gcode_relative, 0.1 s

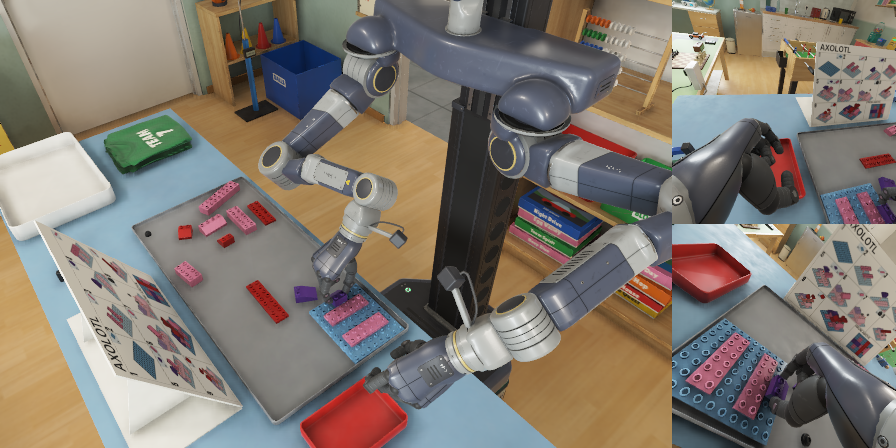R 411 55 816, 1 0 -100, 100 -2 1, 15, tips 16 27 124, 16 68 125, 6 45 63, -10 43 56, -22 42 51. L 513 304 950, -4 -68 -73, -99 -5 10, 15, tips 17 -26 107, 17 -67 108, 6 -44 74, -10 -40 66, -22 -39 59. Base. Camera 831 625 1649, -45 -60 -67, -78 63 -4

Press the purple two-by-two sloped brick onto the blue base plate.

T1 G91 G1 X0.1 Y0.0 Z-0.8 A0.0 B0.0 C0.0 S0.0
T2 G91 G1 X0.0 Y0.0 Z0.0 A0.0 B0.0 C0.0 S15.0
